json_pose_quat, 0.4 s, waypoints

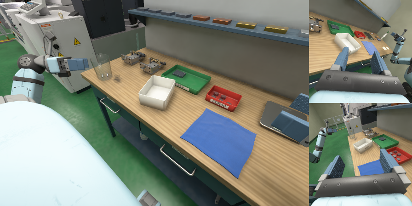R 472 -44 1180, 25 97 -7, 97 -25 -3, 94. L 301 594 1143, 82 -57 -9, -51 -79 34, 60. Camera 129 55 1386, 54 48 -69, 66 -75 0
{"right": {"position": [0.472, -0.044, 1.180], "rotation": [0.425, -0.585, -0.439, -0.533], "gripper": 0.094}, "left": {"position": [0.301, 0.594, 1.143], "rotation": [0.311, 0.732, -0.096, 0.598], "gripper": 0.060}}

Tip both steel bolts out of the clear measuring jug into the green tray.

{"right": {"position": [0.473, -0.044, 1.180]}, "left": {"position": [0.337, 0.636, 1.110], "rotation": [0.169, 0.801, 0.063, 0.571]}}
